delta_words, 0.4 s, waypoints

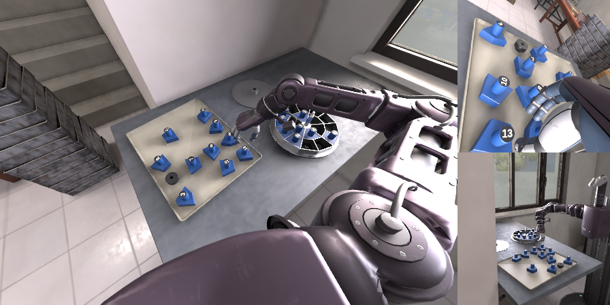R 54 408 314, 0 100 0, -100 0 -5, 30, tips 12 18 105, 20 61 105, 5 61 105, -8 34 55, -18 33 50. Base. Head -20 57. Camera 511, 0 84 54, 100 0 0

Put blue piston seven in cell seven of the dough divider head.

R left 164 down 6 near 45 ccw 30 open 1t500500500i500500500m500500500l501500499 B500500500
